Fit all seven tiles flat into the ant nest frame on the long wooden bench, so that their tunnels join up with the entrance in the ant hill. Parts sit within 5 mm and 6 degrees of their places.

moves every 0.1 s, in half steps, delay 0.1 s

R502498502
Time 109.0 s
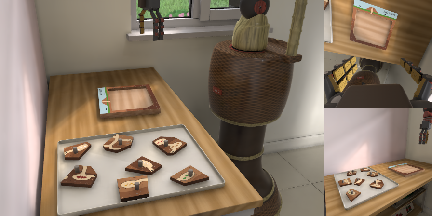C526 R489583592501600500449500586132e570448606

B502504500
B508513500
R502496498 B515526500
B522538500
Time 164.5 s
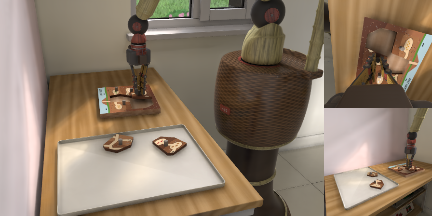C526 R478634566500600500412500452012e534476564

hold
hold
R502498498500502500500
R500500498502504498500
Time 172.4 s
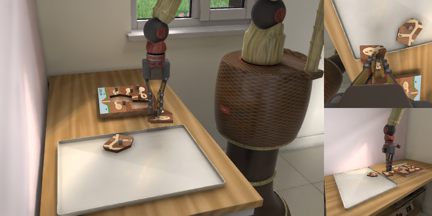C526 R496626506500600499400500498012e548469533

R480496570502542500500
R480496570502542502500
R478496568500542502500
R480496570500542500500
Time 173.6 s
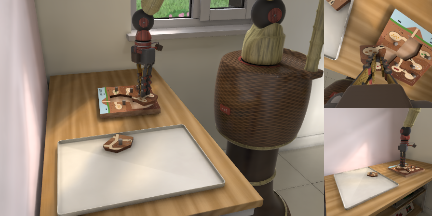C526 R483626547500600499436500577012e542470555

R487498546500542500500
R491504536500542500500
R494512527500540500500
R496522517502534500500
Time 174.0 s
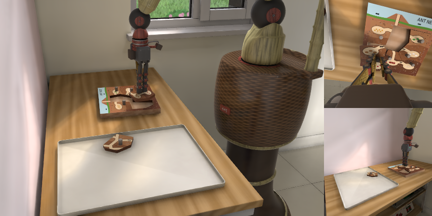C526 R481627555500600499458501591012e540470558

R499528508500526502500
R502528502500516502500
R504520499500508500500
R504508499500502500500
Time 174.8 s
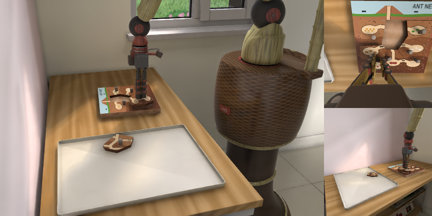C526 R480634556500600500474500596012e535475559

hold
R502496498
R504496497
hold
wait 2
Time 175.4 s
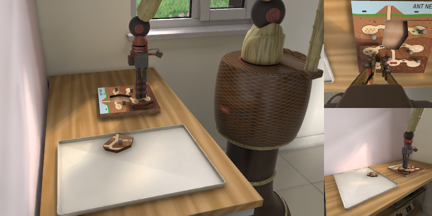C526 R480634556500600500474500596012e535475559

R504498499500498500500
R504500501500496500500
R504502501
R504502499
R504504499
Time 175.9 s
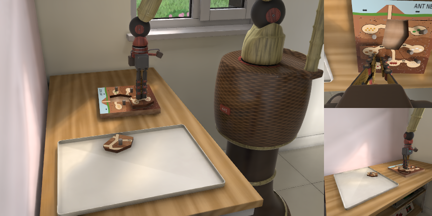C526 R481635556500600500472500596012e535476559

R504504499
R502506500
R502508498
R504508497
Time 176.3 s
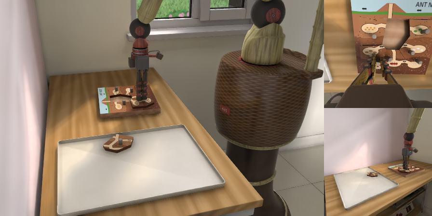C526 R481637556500600500472500596012e534477559

R504506499500500500519
R504502499
hold
hold
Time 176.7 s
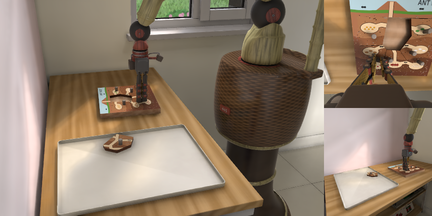C526 R481638556500600500472500596012e533478559

hold
hold
hold
hold
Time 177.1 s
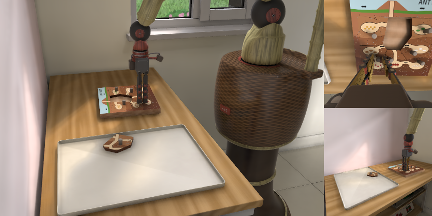C526 R481638556500600500472500596031e533478559

hold
R502486500
R502476498
R501460492
R502452484
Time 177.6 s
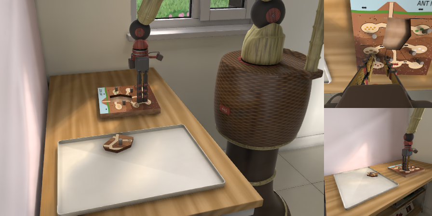C526 R481636556500600500472500596031e535475558

R496454460
R492466436500502500500
R488482409500504500500
R486492391
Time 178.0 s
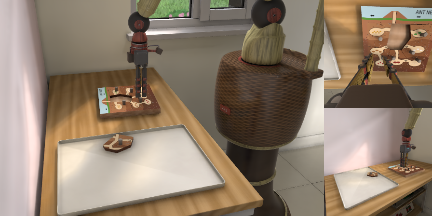C526 R479628547500600500473500596031e538472552

R484496381498504500500
R484496379498504500500
R484496381498506500500
R484496381498506500500
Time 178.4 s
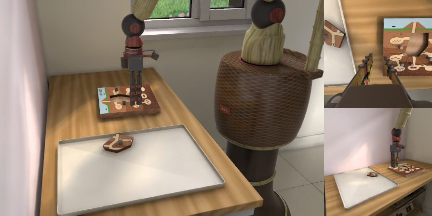C526 R476628523500600501476499597031e537475540

R482500381498506500500
R484506381498504500500
R482512381498504500500
R482518383498504500500
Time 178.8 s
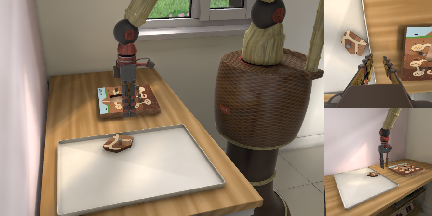C526 R472629499500600501479499598031e534481527

R484522393
R486522409496502501500
R491516439
R494508462
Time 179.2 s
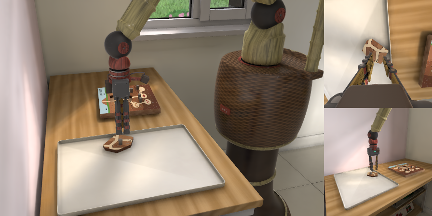C526 R469634478501600501481499598032e531489516

R498502484
hold
hold
hold
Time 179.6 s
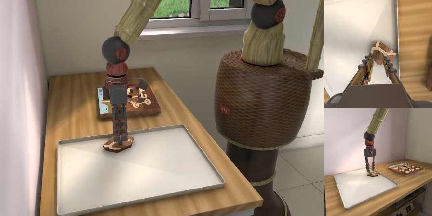C526 R468635475500600500481500598031e531490515

hold
hold
R499496506
hold
hold
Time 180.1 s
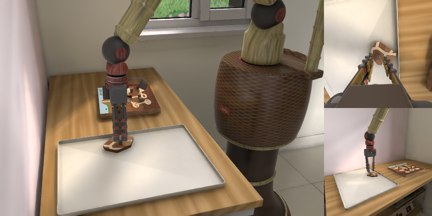C526 R468635475500600500481500598031e531490515

hold
R501510504
R503522504500502500476
R503528504
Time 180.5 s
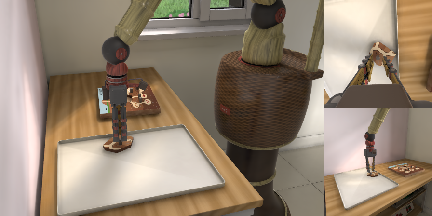C526 R468637476500600500482500598031e530492515

R500522502
R501512504
R503502504
hold
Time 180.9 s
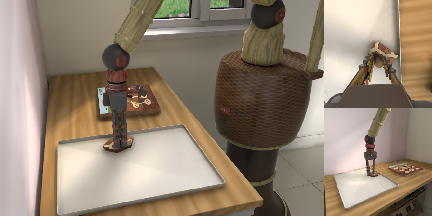C526 R468641476500600500482500598022e529494514

R502496502500500500478
R500496502
hold
hold
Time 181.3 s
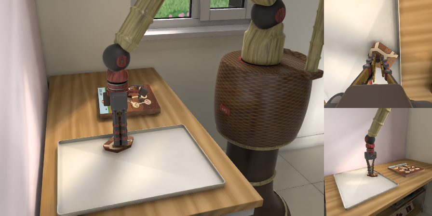C526 R468641476500600500482500598012e529494514

R500494502
R500482502
R500466502500498502500
R501444506500494502500
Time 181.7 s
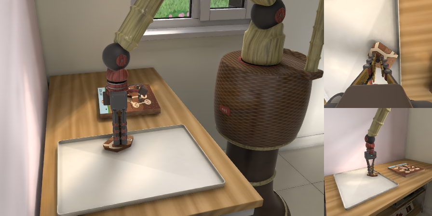C526 R468638475500600500482500598012e530492515

R501432510500486500500
R499436518500476498500
R498454529500466498500
R498476543500460500500
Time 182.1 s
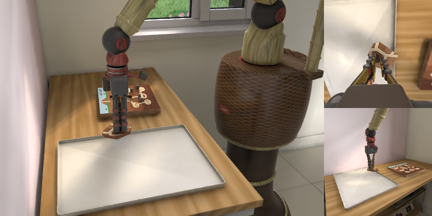C526 R468627478500600500467500594012e533485519

R496488553500458500500
R496496565502458500500
R493496576502458500500
R494496582502458502500
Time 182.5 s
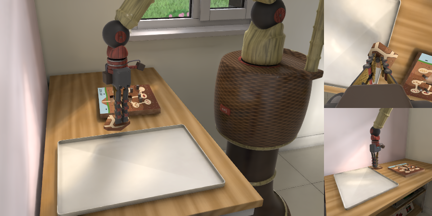C526 R467626490500600500441500580012e533482525

R495496586500458502500
R495496588500458502500
R493496588502458500500
R493498586502458500500
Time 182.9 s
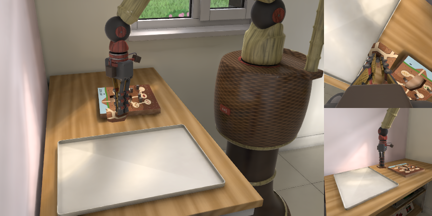C526 R466626508500600499420500560012e533479534

R492498584502458500500
R495496586502458500500
R495496586502456502500
R495496586502456502500
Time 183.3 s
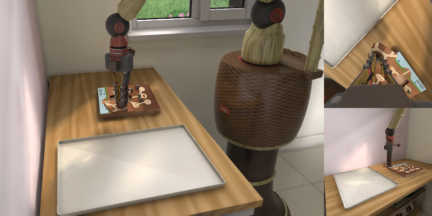C526 R464626525500600500406500533012e532478543

R495496586502458502500
R495496586502458500500
R495498586502458500500
R495498586502458500500
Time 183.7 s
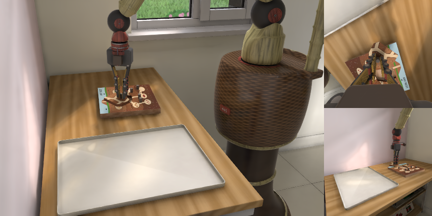C526 R462626542500600500400500504012e531477552

R494496584502458502500
R496494581502458502500
R497494577502458502500
R498496567502458500500
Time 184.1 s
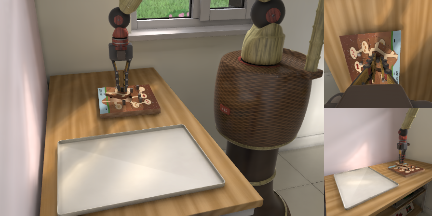C526 R461626559500600500403500475012e530477560

R496498557500458500500
R496504543500458500500
R499512533502458502500
R501522520502462502500
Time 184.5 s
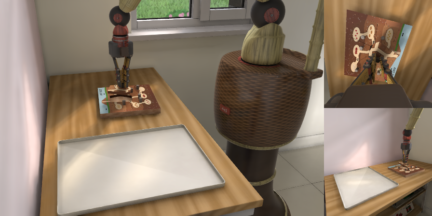C526 R460627568500600500415500448012e529478565

R502528512502468502500
R503526504500480500500
R502518500500490500500
R502506500
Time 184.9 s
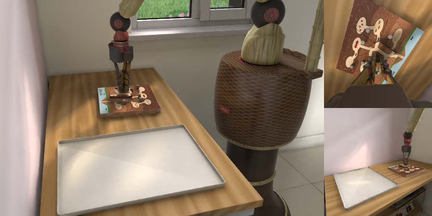C526 R460633570500600500424500435012e526482566

hold
R504496499
hold
hold
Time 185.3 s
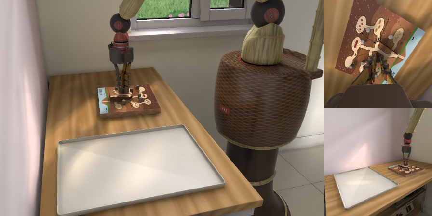C526 R460634570500600500424500435012e526482566

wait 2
R504494497
hold
R504496497
hold
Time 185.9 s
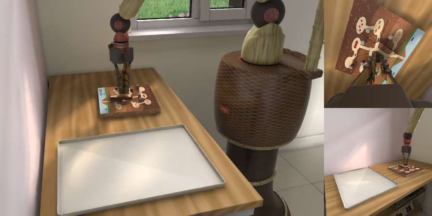C526 R460634569500600500424500435012e526482566

hold
hold
R502500500
R500504500
R500506498
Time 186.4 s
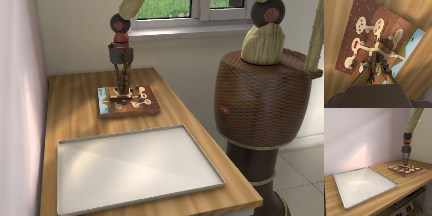C526 R460634569500600500424500435012e526483566

R502504498
R504504499
R504504499
R504506499
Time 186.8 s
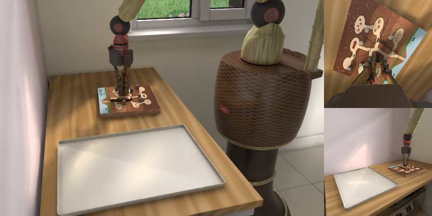C526 R460636569500600500424500435012e525484566

R502508500
R502508500
R502506500
hold
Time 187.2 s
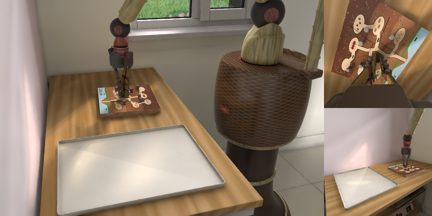C526 R460638569500600500424500435012e524485566

hold
R502498500500500500519
hold
hold
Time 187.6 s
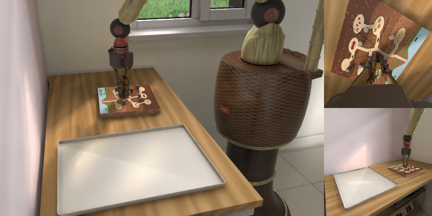C526 R460639569501600500424500435012e524486566

hold
hold
hold
hold
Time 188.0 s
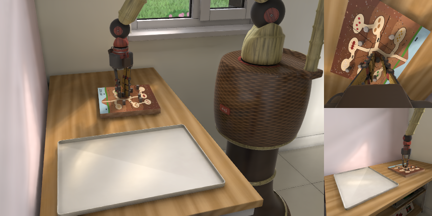C526 R460639569500600500424500435025e523486566

hold
R504494499
R504486499
R504474499500500500540
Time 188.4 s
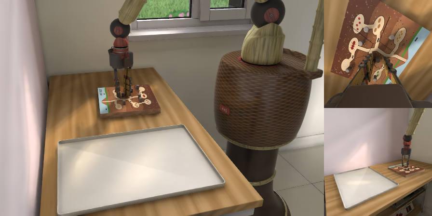C526 R460638569500600500424500435031e524485566

R504452499500500500540
R510436499500500500540
R528422498500500500540
R550416497500500500540
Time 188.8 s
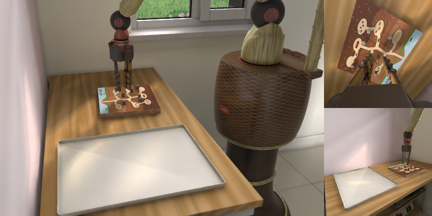C526 R462627569500600500424500435031e530477566

R568418498500500500540
R576428497500500500540
R562446497500500500540
R542464498500500498540
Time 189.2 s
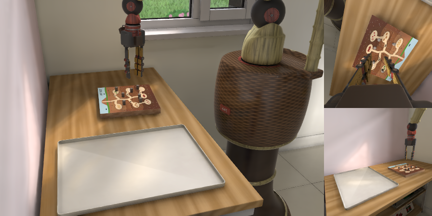C526 R475613569499600500424499435048e545465565

R520482499500500498540
R508494499500500498536
hold
R502496500
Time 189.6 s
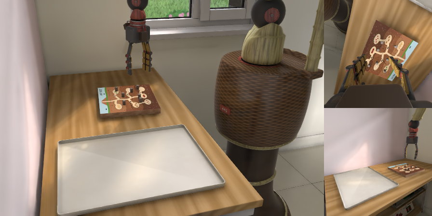C526 R478611568500600500424500435083e547463565

hold
hold
hold
hold
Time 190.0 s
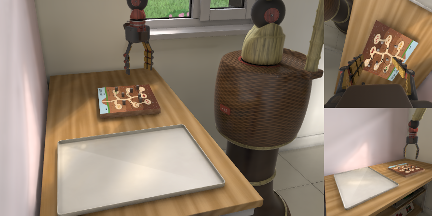C526 R478611568500600500424500435092e548463565

hold
hold
hold
hold
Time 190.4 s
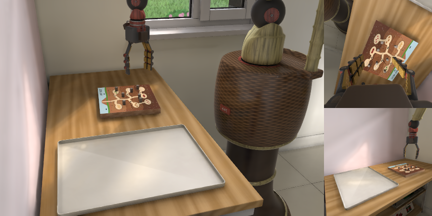C526 R477611568500600500424500435092e548463565

hold
hold
hold
hold
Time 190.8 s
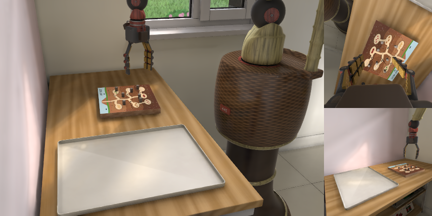C526 R478611568500600500424500435092e548463565

done
